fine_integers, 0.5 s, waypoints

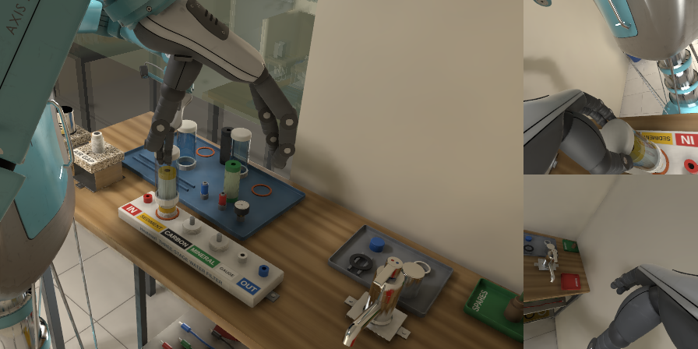R 418 -302 544, 0 0 -100, 100 -1 0, 96, tips 15 -12 123, 21 106 124, 4 106 125. L 299 251 204, -3 0 -100, 0 100 0, 49, tips 15 -13 125, 24 -77 125, 7 -77 125. Base. Camera 425 -706 771, 8 84 -53, 99 -3 10
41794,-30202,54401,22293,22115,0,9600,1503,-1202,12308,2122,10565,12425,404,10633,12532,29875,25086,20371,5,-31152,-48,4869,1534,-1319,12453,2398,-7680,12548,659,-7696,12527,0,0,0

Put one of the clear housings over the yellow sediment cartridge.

41805,-30201,54384,22291,22115,0,9600,1500,-1198,12308,2123,10560,12426,403,10630,12534,29883,25093,17558,10,-31175,-67,3393,1833,-5090,11434,2175,-5750,12141,611,-5750,11931,1,-14,1
